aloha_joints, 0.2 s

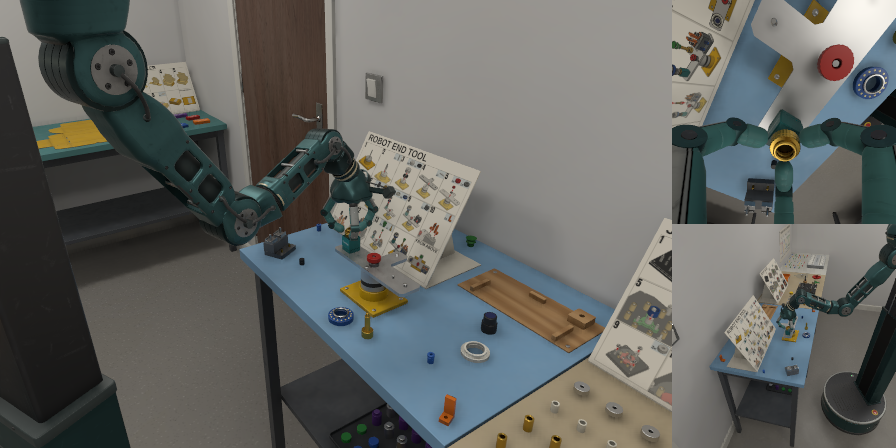R joints 9 27 86 -9 -74 -167, 582 -100 977, 0 0 -100, -92 39 0, 35, tips 0 -26 136, 22 13 137, -22 13 136. Torso joints 789. Base. Camera -353 -639 1529, 76 47 -44, 52 -85 -2
[0.165, 0.478, 1.500, -0.154, -1.296, -2.921, 0.24, 0.000, -0.026, 0.136, 0.022, 0.013, 0.137, -0.022, 0.013, 0.136, 0.789, 0.000, 0.000, 0.000]

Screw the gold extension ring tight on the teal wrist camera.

[0.165, 0.478, 1.499, -0.155, -1.297, -2.919, 0.18, 0.000, -0.021, 0.136, 0.018, 0.011, 0.137, -0.018, 0.011, 0.136, 0.789, 0.000, 0.000, 0.000]
